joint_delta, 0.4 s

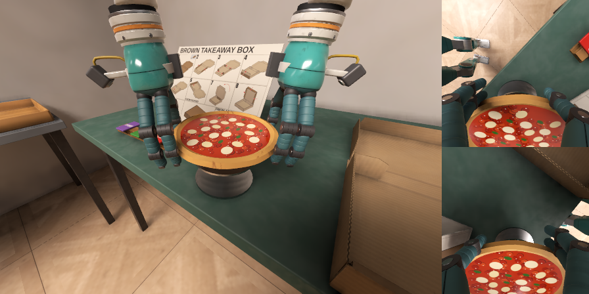R joints 98 55 -88 107 95 -69 -103, 444 -105 109, 1 10 -99, -100 10 0, 95, tips 0 -57 145, 12 56 147, -12 56 146. L joints 125 45 -124 105 -62 43 69, 444 84 107, 1 -11 -99, 100 9 0, 94, tips 0 56 145, 12 -56 147, -12 -55 147. Torso joints 471. Base. Head -1 32. Camera 198 -1 244, 85 -1 -52, -1 -100 0

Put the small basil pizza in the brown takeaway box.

R501496502499501502494499t500501500i500500500m500500501 L500496504499500499494499t500499501i500500500m500500499 B499499489
